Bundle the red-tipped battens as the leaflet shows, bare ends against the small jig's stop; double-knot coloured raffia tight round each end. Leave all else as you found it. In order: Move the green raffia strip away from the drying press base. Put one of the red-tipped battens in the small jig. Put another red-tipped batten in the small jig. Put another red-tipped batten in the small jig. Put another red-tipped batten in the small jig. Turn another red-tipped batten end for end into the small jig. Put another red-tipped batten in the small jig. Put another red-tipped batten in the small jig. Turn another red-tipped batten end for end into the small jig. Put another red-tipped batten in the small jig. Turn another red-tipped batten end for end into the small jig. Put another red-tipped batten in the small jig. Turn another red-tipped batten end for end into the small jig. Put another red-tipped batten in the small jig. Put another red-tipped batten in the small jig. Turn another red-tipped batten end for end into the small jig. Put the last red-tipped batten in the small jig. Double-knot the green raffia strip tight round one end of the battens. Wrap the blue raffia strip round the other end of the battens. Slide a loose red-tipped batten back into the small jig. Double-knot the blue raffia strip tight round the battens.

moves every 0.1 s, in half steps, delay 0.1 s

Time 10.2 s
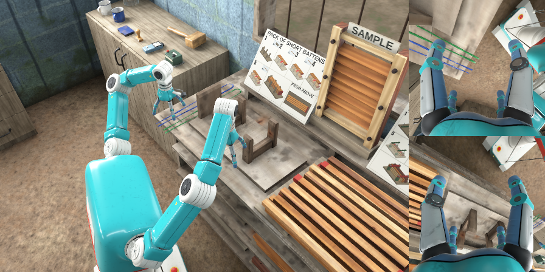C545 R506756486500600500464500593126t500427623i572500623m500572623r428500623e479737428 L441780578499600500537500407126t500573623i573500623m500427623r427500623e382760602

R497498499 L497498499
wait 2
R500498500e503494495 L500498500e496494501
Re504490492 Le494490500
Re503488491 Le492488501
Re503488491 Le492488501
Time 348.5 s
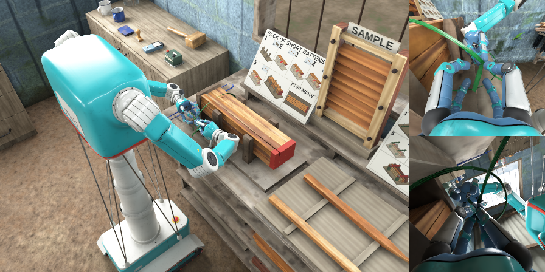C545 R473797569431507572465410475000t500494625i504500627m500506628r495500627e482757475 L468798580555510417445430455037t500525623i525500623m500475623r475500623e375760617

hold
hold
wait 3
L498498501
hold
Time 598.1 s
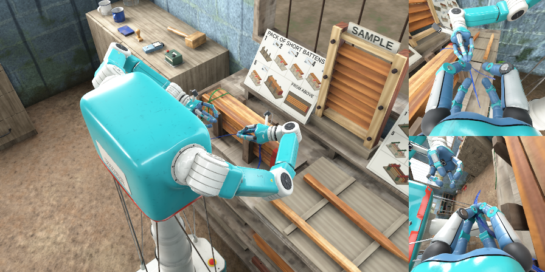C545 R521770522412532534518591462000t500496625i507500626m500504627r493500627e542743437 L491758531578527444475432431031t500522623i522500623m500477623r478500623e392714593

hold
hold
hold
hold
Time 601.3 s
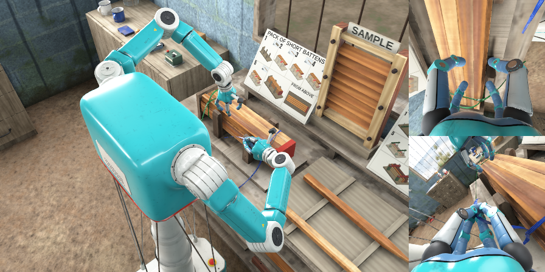C545 R527768510447524581527596489000t500496625i507500626m500504627r493500627e531759399 L510768561512599510491511401056t500535623i535500623m500465623r465500623e450673581

hold
hold
L500512500t500498500i498500500m500502500r502500500
L502528499500502500500t500496499i495500499m500506499r507500498
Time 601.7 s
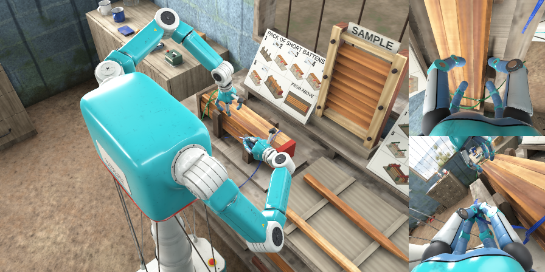C545 R527768510447524581527596489000t500496625i507500626m500504627r493500627e531759399 L510768561512599510491511401056t500535623i535500623m500465623r465500623e450673581

L503534501t500498500i498500500m500502500r502500500
L501532502t500496499i494500499m500506498r507500498
L501524502t500501501i501500501m500498501r498500501
L500516500500502500500
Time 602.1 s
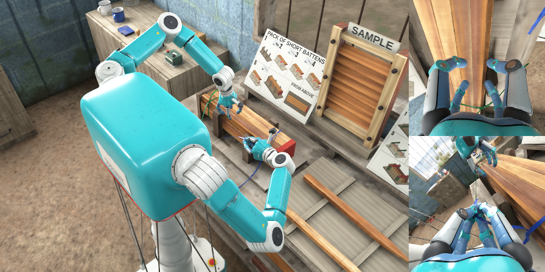C545 R527768510447524581527596489000t500496625i507500626m500504627r493500627e531759399 L510774562512599510490511401050t500532623i532500622m500469623r469500623e452678581

L500506500m500497501
Lr498500500
L497498499
Le503494497
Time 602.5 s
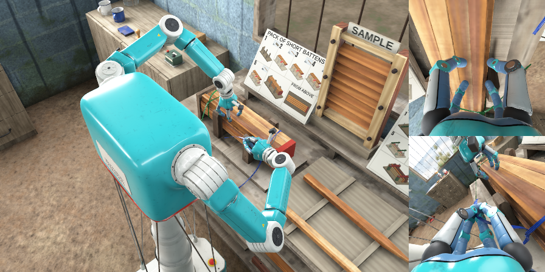C545 R527768510447524581527596489000t500496625i507500626m500504627r493500627e531759399 L511778562512599509489511401052t500533623i533500623m500467623r468500623e452680581

hold
hold
L500500500
L500502500
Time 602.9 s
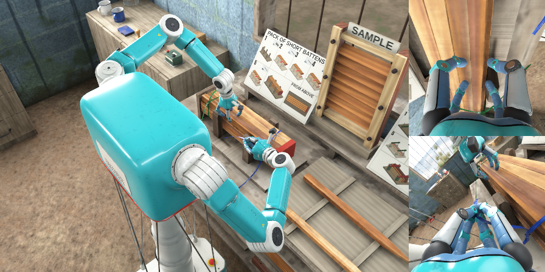C545 R527768510447524581527596489000t500496625i507500626m500504627r493500627e531759399 L511778562512599509489511401052t500533624i533500623m500467623r467500623e453679580

hold
hold
L497504499
L497506499
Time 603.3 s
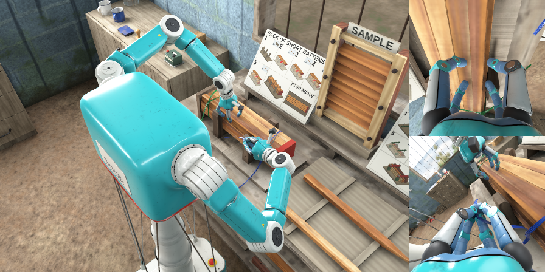C545 R527768510447524581527596489000t500496625i507500626m500504627r493500627e531759399 L511778562512599509489511401052t500533624i533500623m500467623r467500623e453679580

L498506501
hold
Lr498500501
hold
Lr497500501
L496504501
